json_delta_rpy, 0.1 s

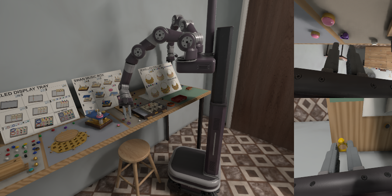R 351 -479 190, 1 -1 -100, 32 95 0, 20. L 382 431 43, -42 59 -69, -82 -58 1, 20. Base. Camera -114 1151 497, 41 -84 -36, -91 -41 -7

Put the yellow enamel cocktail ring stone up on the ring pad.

{"right": {"position": {"x": -0.9, "y": -0.1, "z": -24.0}, "rotation": {"roll": 0.0, "pitch": 0.0, "yaw": 1.9}, "grip": 0.00}}
